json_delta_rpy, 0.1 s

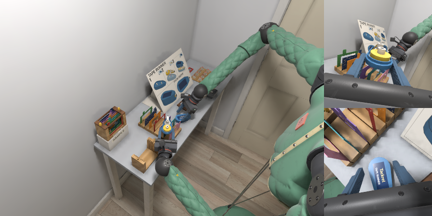R 661 -300 49, 35 39 -85, 75 -67 0, 69. L 645 -52 173, 41 -91 5, -91 -41 0, 56. Camera 374 588 1048, 30 -63 -71, -88 -47 4

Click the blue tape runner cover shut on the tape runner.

{"right": {"position": {"x": -0.3, "y": 0.1, "z": -7.7}}, "left": {"position": {"x": 0.4, "y": 0.1, "z": -0.2}, "grip": 0.42}}
